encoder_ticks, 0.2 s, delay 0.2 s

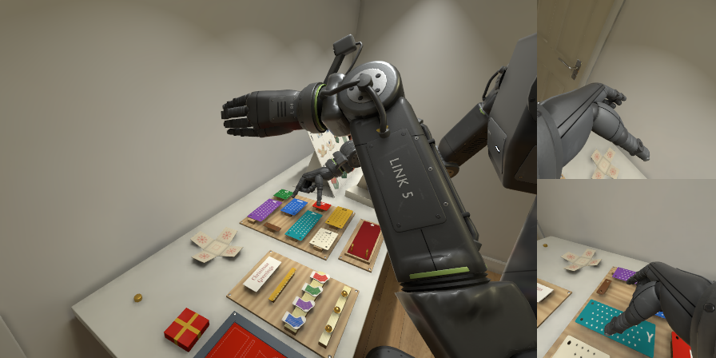R joints 18 24 -38 104 25 -54 54, 507 -29 911, 1 55 -83, 100 0 1, 52, tips 13 -6 104, 13 81 106, 5 36 62, -8 34 55, -18 32 50. L joints 5 48 7 144 22 -66 116, 492 260 1223, 74 -61 -27, -64 -77 -1, 81, tips 13 10 103, 18 -89 104, 3 -89 105, -11 -90 102, -24 -88 86. Torso joints 818. Base. Camera 233 619 1296, 49 -76 -42, -84 -55 2
2255,2324,1611,3235,2337,1433,2667,52,13,-6,104,13,81,106,5,36,62,-8,34,55,-18,32,50,2103,2592,2131,3687,2302,1293,3363,81,13,10,103,18,-89,104,3,-89,105,-11,-90,102,-24,-88,86,818,0,0,2048

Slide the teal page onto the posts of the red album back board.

2241,2317,1605,3199,2328,1475,2655,39,13,-2,105,13,81,106,5,37,62,-8,34,56,-17,32,50,2103,2592,2131,3687,2302,1293,3363,81,13,10,103,18,-89,104,3,-89,105,-11,-90,102,-24,-88,86,818,0,0,2048
